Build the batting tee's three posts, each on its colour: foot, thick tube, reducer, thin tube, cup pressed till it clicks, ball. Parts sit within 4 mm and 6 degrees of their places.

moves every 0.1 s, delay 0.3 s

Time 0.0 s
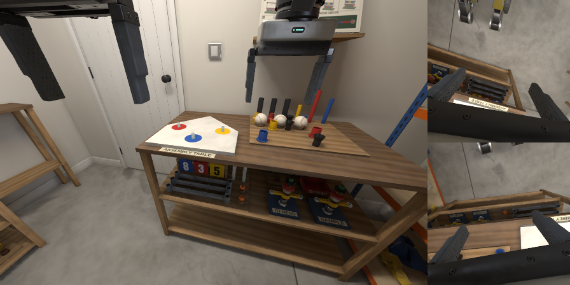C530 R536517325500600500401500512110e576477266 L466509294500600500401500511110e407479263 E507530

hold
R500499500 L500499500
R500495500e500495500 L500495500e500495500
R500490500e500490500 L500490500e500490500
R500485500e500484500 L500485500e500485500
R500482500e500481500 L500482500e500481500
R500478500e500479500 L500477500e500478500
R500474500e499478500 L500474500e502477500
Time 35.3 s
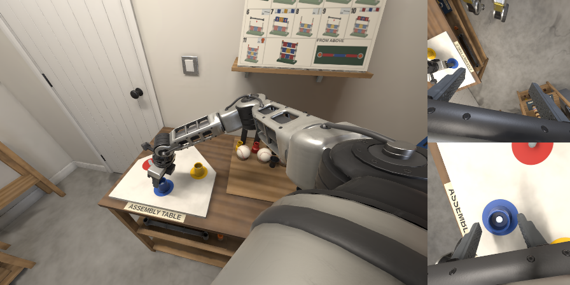C540 R448623339470595509531501595062e532545340 L428505243500600500427500431110e413475177 E457540

R553483511503527504500e549490496
R553484511503528503500e546490493
R554484511503528502500e544491490
R554484510503528502500e544493487
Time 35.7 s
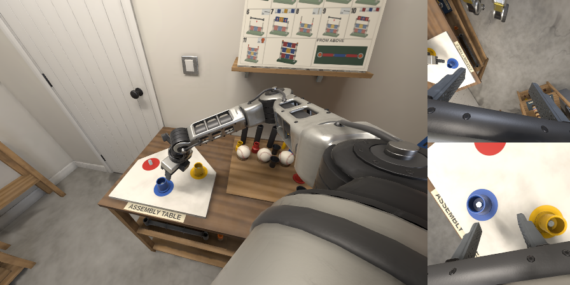C540 R468615343471593523562501578062e555541340 L428505243500600500427500431110e413475177 E457540

R555484510504528502500e542490485
R555484510504528501500
R556485510504528501500
R556486510505528500500
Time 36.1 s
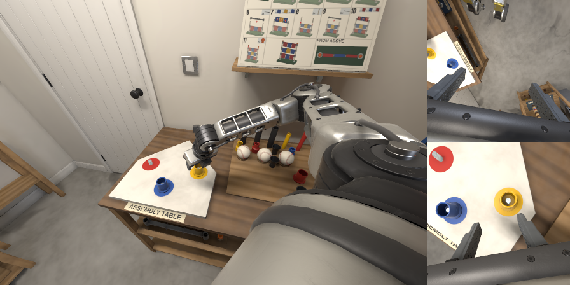C540 R488609348478591536586501551062e569538337 L427505243500600500427500431110e413475177 E457540

R557488509505528500500
R557492509505528500500
R558501507504527499500
R558508504504527498500
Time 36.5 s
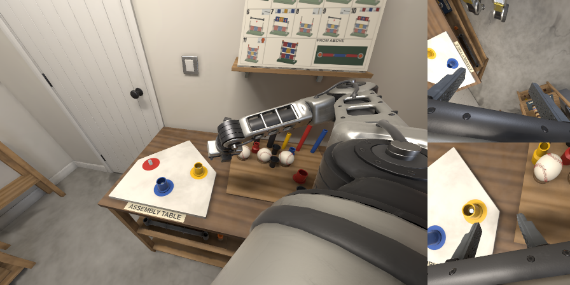C540 R515601352496587549600501507062e588533326 L428505243500600500427500431110e413475177 E457540

R558512502504528498500
R558514502504528498500
R558516501504528497500
R557517499504528496500
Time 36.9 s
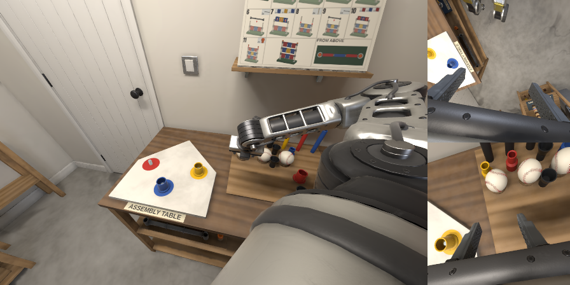C540 R540602355518584552594501467062e598530317 L428505243500600500427500431110e413475177 E457540

R556518498503527496500
R556518498503527496500e505500493 Le500500499
R556518498503528496500
R555517497502528496500
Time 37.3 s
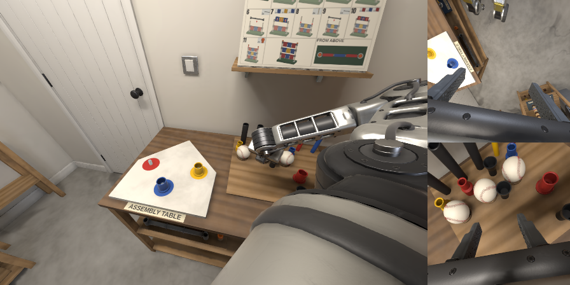C540 R564609355541579544573500432062e601528313 L428505243500600500427500431110e413475177 E457540

R554518496502527496500
R552517496501526495500
R546516497501523496500
R537514497501519497500
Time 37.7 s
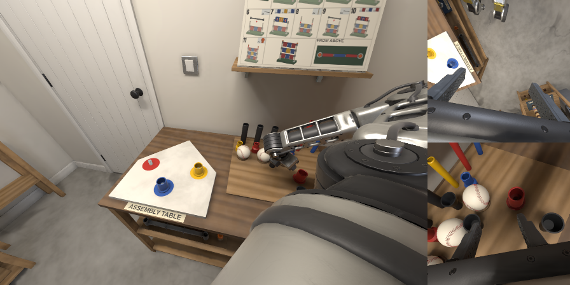C540 R585616354559576529544500410062e602529311 L427505243500600500427500431110e413475177 E457540

R524512498500512498500
R512510499500506499500
hold
hold
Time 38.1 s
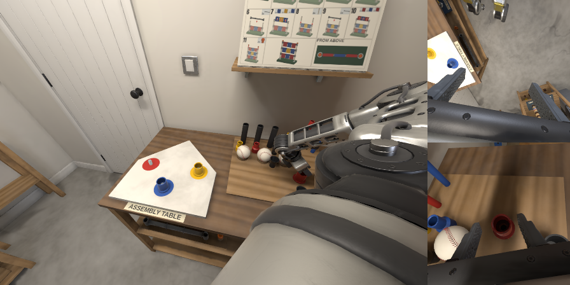C540 R605623353569572508511500401062e601530314 L428505243500600500427500431110e413475177 E457540

hold
R500508501
R500517502
R500521501500500499500
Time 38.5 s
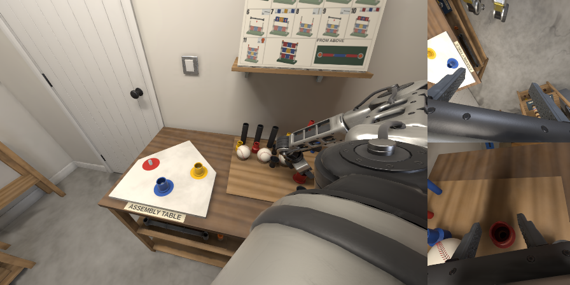C540 R608625352570571504506500400062e599531315 L428505243500600500427500431110e413475177 E457540

R500521501
R500517500
R500512500
R500506499
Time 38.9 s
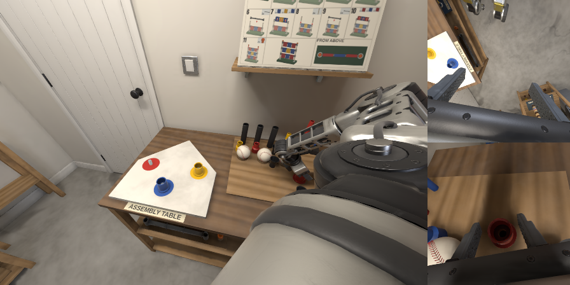C540 R608632353571570504506500400062e595534320 L428505243500600500427500431110e413475177 E457540

hold
hold
R500500500500500500460
R500500501500500500460
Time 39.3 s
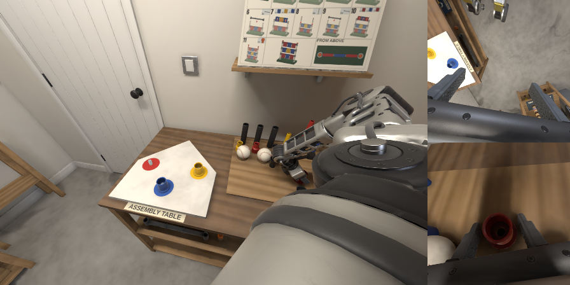C540 R609637353571570504506500400062e593536322 L428505243500600500427500431110e413475177 E457540

R500500501500500500460
R499500500500500500460
R499499500
R500493500
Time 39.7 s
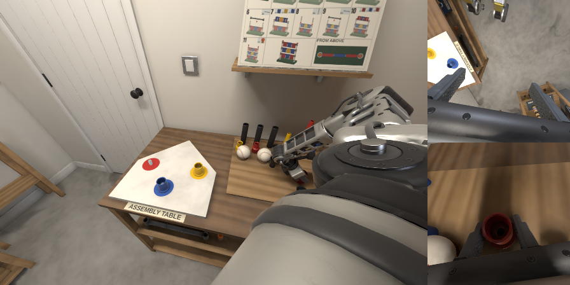C540 R609637353571570504506500400041e593536322 L428505243500600500427500431110e413475177 E457540

R501486500
R500479500
R500476500
R500478500
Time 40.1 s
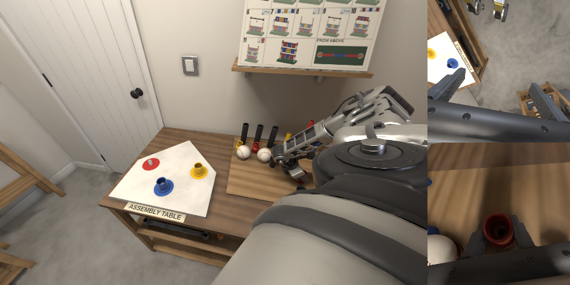C540 R608636353571570504506500400041e593535322 L428505243500600500427500431110e413475177 E457540

R500483500
R500491500500500500500
R501497500
hold
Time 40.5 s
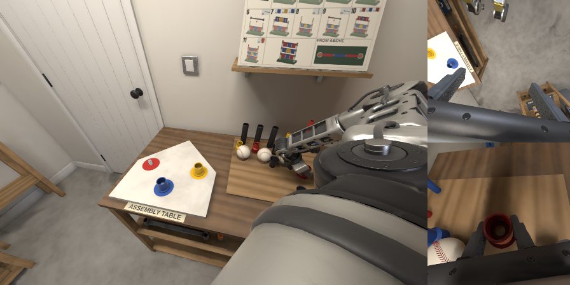C540 R608626353571571504506500400041e599530316 L428505243500600500427500431110e413475177 E457540

R500500500
R498500500500499500500
R487497502500495500500
R474493505500491500500
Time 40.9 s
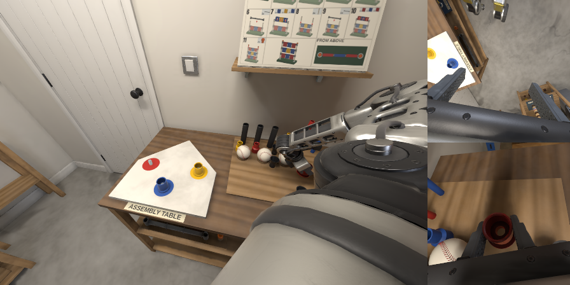C540 R608624353571571504506500400041e600530315 L428505243500600500427500431110e413475177 E457540

R460491507500486500500
R452490508500482500500
R448489509500481500500
R447489509500481500500
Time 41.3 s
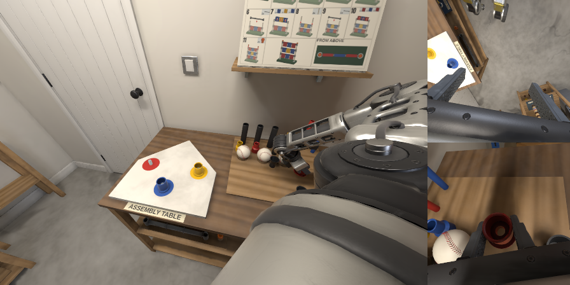C540 R603623354570571509513500401041e599530315 L428505243500600500427500431110e413475177 E457540

R447489509500480500500
R447489509500480500500
R447489509500481500500
R446489509500481500500
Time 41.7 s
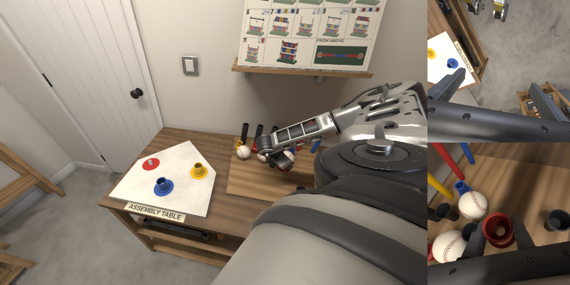C540 R582618357565571527539500408041e596532319 L428505243500600500427500431110e413475177 E457540

R446490509500480500500e478504518
R446490508500480500500e476504517
R445489509500481500500
R446490507499481500500
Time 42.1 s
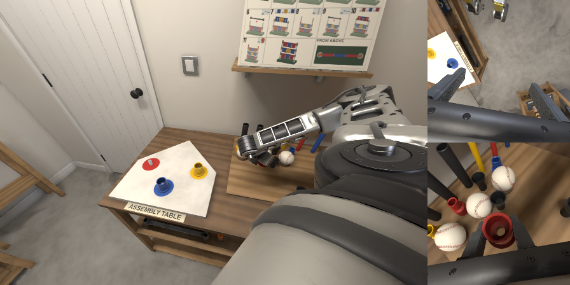C540 R556613361553571547566500425041e586536328 L428505243500600500427500431110e413475177 E457540

R446490508500480500500
R446491508500480501500
R446492507500481501500
R447494507500482500500
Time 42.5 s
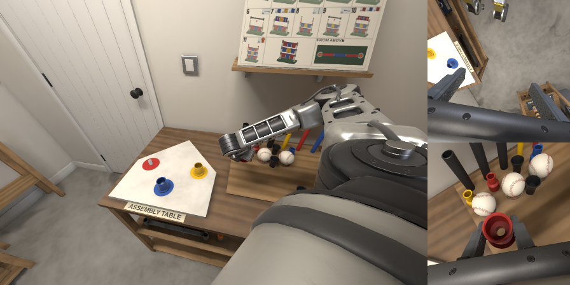C540 R533608365538571560585499447041e575538334 L428505243500600500427500431110e413475177 E457540

R447499507500482500500
R447505507500481500500e469501509
R446508507500481501500
R445509506500480501500
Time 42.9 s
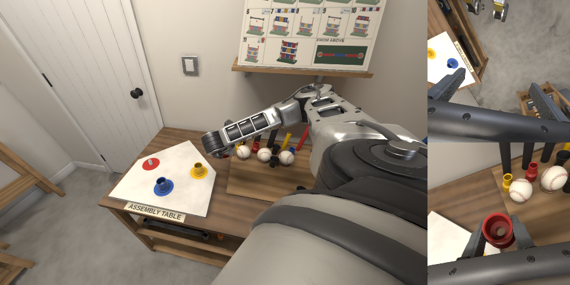C540 R512605367522571567595500470041e567539338 L428505243500600500427500431110e413475177 E457540

R445510505500480500500
R445510505500480500500
R445510505500481501500
R445510505500480501500e470503500
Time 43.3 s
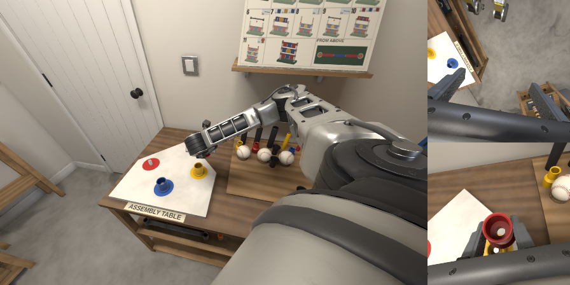C540 R489608370502571570600500497041e554541341 L428505243500600500427500431110e413475177 E457540

R445510504500480501500
R445510504500480500500
R446511504499481500500
R446510504499481500500
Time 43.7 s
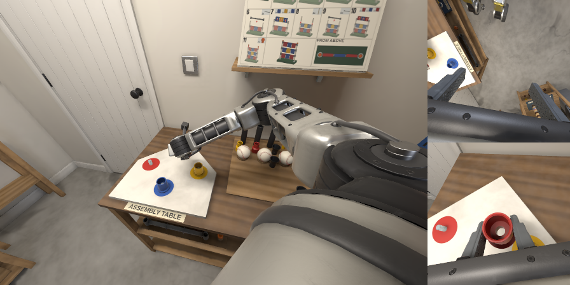C540 R463613373479571568595500530041e537543341 L428505243500600500427500431110e413475177 E457540

R446510504500480501500e464505492
R447511503500480501500
R452510503500483500500
R460510502500486500500
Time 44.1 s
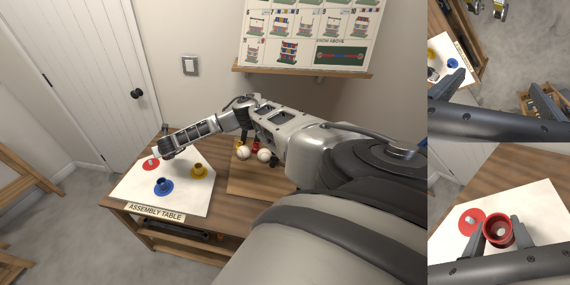C540 R442617374464571560585500552041e527546339 L427505243500600500427500431110e413475177 E457540

R474511501500490501500
R487513501500495501500
R496510501
hold
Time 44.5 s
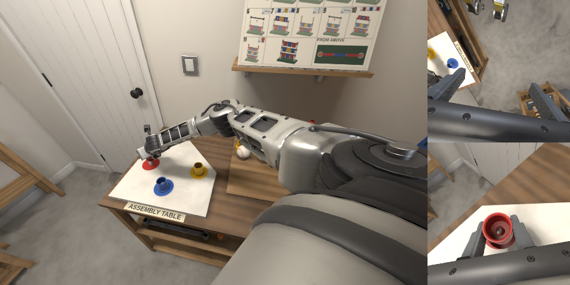C540 R421621375449571549569499572041e511548333 L428505243500600500427500431110e413475177 E457540

R501500501
hold
hold
hold
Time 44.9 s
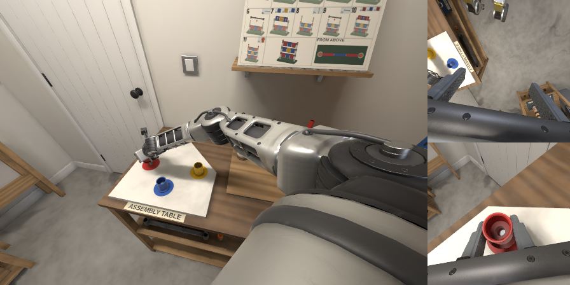C540 R418625375447571547566500575041e507551330 L428505243500600500427500431110e413475177 E457540

R501501500
R501503501
R501504501
R500505500
R500506499
R500506500
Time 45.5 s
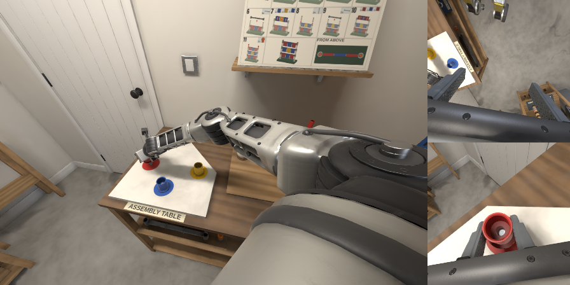C540 R418625376447571547566500575041e507552330 L428505243500600500427500431110e413475177 E457540

R500505500
R500505500
R500505500
R500506500
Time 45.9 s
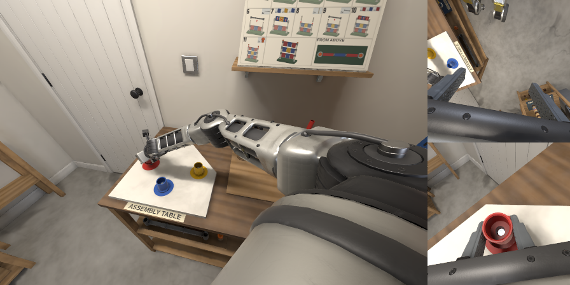C540 R418628376447571547566500575041e507553329 L428505243500600500427500431110e413475177 E457540

R500506499
R500505500
R500505500
R500505500
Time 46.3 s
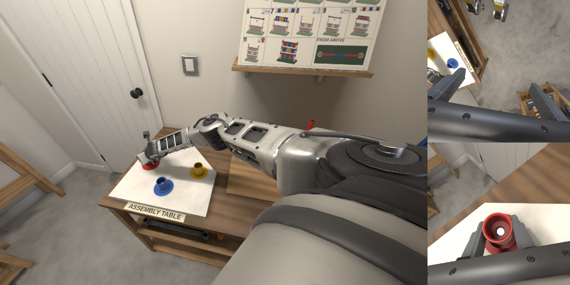C540 R418630376447571547566500575041e506555328 L428505243500600500427500431110e413475177 E457540

R500506500
R500506499
R500504499
hold
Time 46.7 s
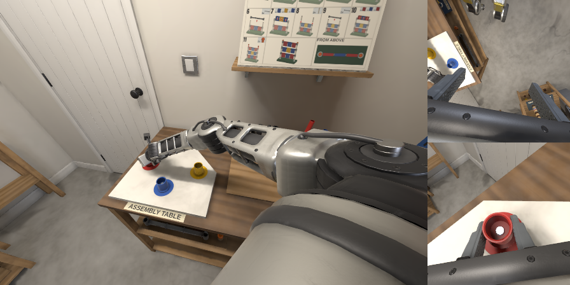C540 R418632376447571547566500575041e505556327 L428505243500600500427500431110e413475177 E457540

R500503500
hold
hold
R500500500500500500500
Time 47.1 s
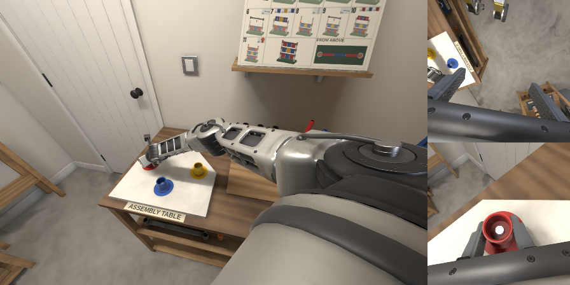C540 R418633376447570547566500575041e504558326 L428505243500600500427500431110e413475178 E457540

hold
hold
hold
R500501500500500500521
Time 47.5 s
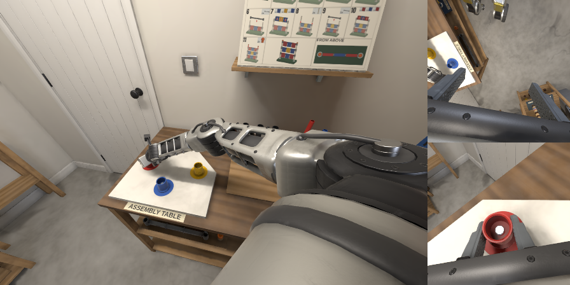C540 R418633376447570547566500575041e504557326 L428505243500600500427500431110e413475178 E457540

hold
hold
hold
R501495499
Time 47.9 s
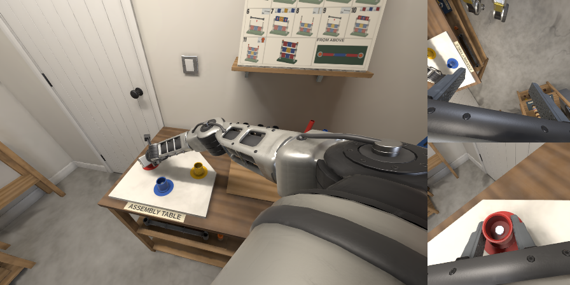C540 R418633376447570547566500575056e505557326 L427505243500600500427500431110e413475177 E457540

R504484496499499500500
R508474495
R508471494
R510473497500501499491
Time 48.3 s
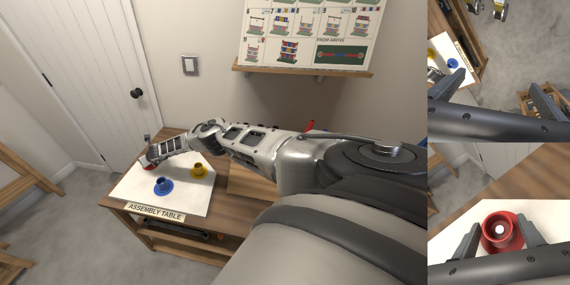C540 R418632375447570547566500575062e507555329 L428505243500600500427500431110e413475177 E457540

R518478504500504499500
R528482511499506499500e525484513
R538483517499508499500e532483513
R544481519499509499500e535482513
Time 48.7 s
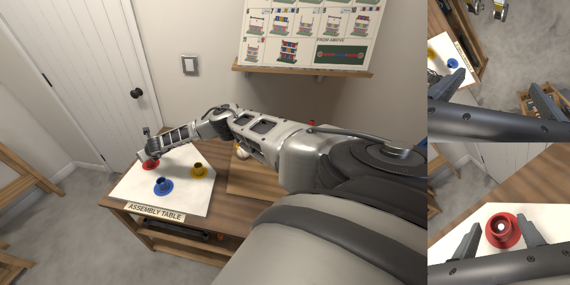C540 R422622373447571546566500575057e513549334 L428505243500600500427500431110e413475177 E457540

R547480520498510499500
R547480520498510498500
R547480520498510498500
R547481519498510499500
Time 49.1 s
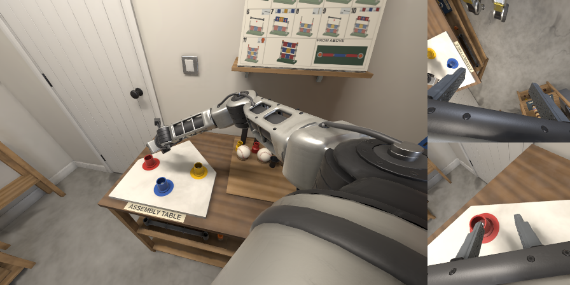C540 R437614380453572551574500568053e526542340 L427505243500600500427500431110e413475177 E457540

R547480520499510499500e536486500
R547481520499510499500e532486499
R547481520499510499500
R546483519498510499500
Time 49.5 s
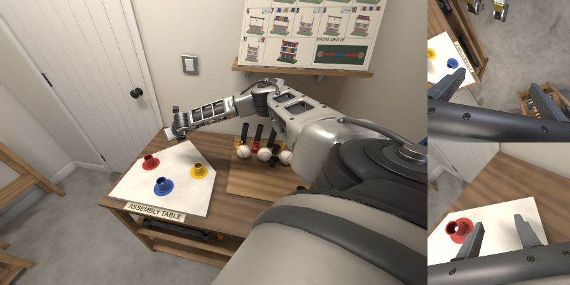C540 R457605388462574556583500556053e543536342 L428504243500600500427500431110e413475178 E457540

R543485518498509499500
R543491516498509499500
R545496517499509499500
R549501518499510499500e525497493
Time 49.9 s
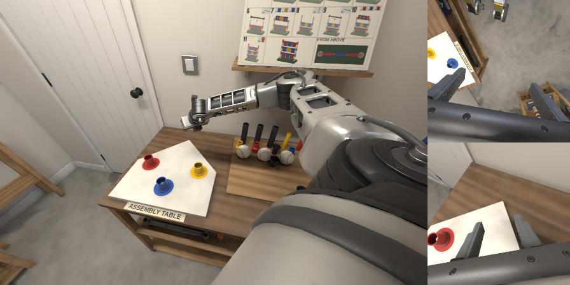C540 R477596396472576559590500543053e557531341 L427504243500600500427500431110e413475178 E457540

R552503519498510499500
R552503519498510499500
R552504519498510499500
R551504518499510500500
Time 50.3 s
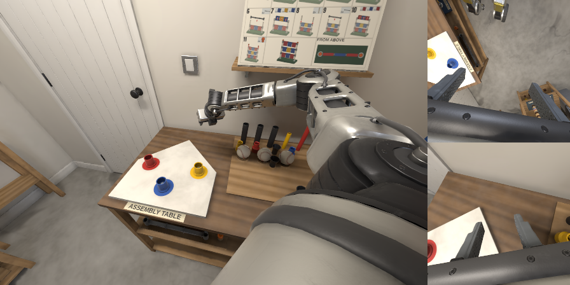C540 R496595404481577560595500530053e568530338 L428505243500600500427500431110e413475178 E457540

R551504518499510500500
R551504518498510500500
R550504518498510499500
R547505516499509499500
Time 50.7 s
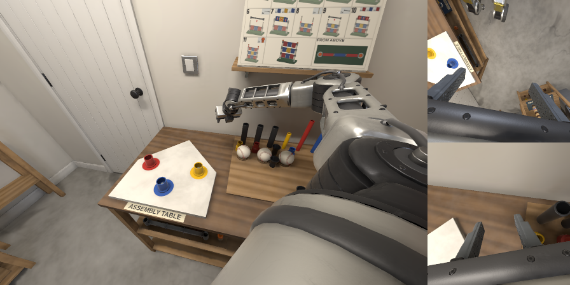C540 R519596412490579560599500516053e576531334 L428505243500600500427500431110e413475177 E457540

R538505512499507500500
R527506509499505500500
R515510505500503500500
R506512503
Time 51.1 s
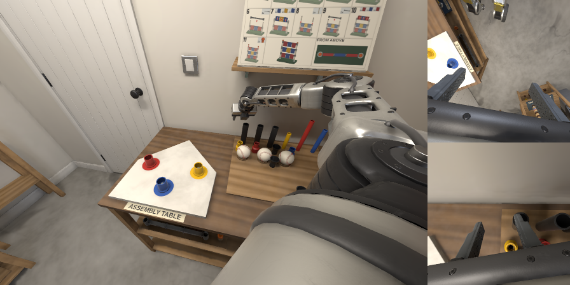C540 R540598419499581559600500502053e581532331 L428505243500600500427500431110e413475177 E457540

R502507501500501500500
hold
hold
hold
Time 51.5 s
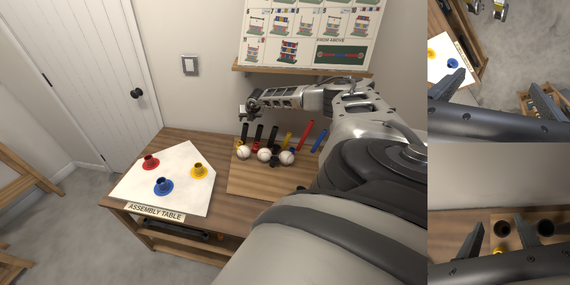C540 R548602422502581559600500497053e581533331 L428505243500600500427500431110e413475177 E457540

R500509500
R500519501e493501504
R500524501e489502507
R500523501
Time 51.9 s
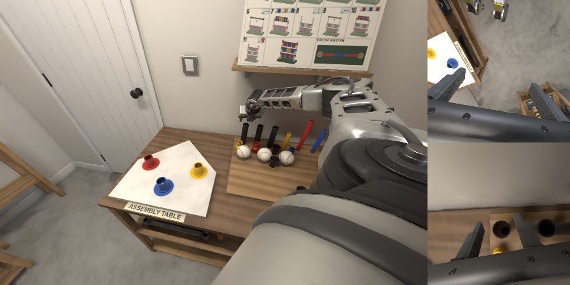C540 R548603422502581559600500496053e581533331 L428505243500600500427500431110e413475177 E457540

R500520499
R500514499
R500507500
hold
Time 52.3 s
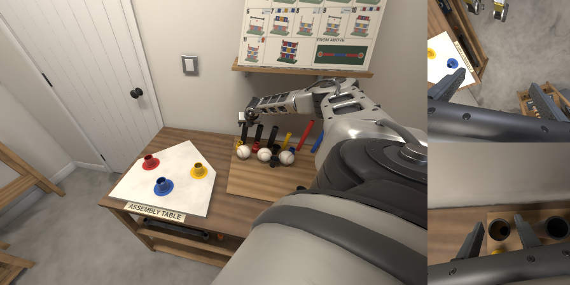C540 R548612422502581559600500496053e577534333 L427505243500600500427500431110e413475177 E457540

hold
R500500500500500500460
R500500500500500500460
R500500500500500500468
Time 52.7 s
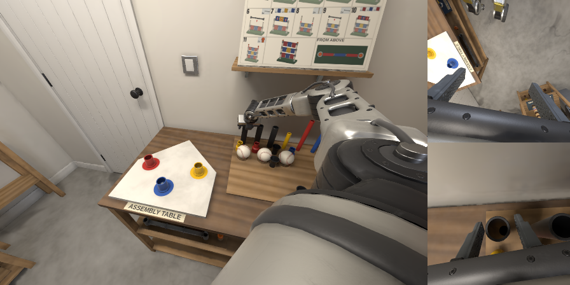C540 R548615422502581559600500496053e576535334 L428505243500600500427500431110e413475177 E457540

hold
R500498500
R500489500
R500478500
R500473500
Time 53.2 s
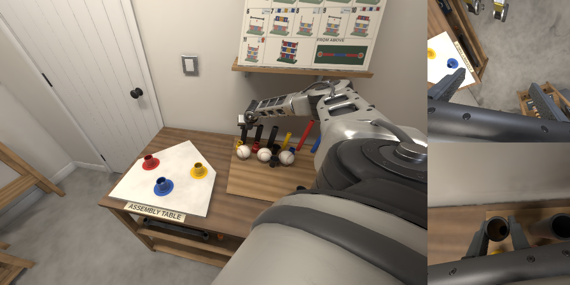C540 R548615422502581559600500496032e576535334 L428505243500600500427500431110e413475177 E457540

R500475500
R500485500
hold
hold
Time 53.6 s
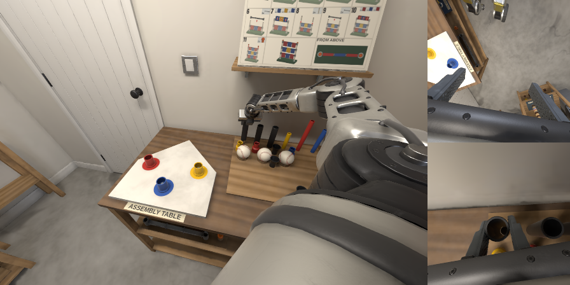C540 R548606422502581559600500496032e579533333 L428505243500600500427500431110e413475178 E457540

hold
R492495498500498500500
R483490496500496500500
R468489492500494500500
R455491489500492500500
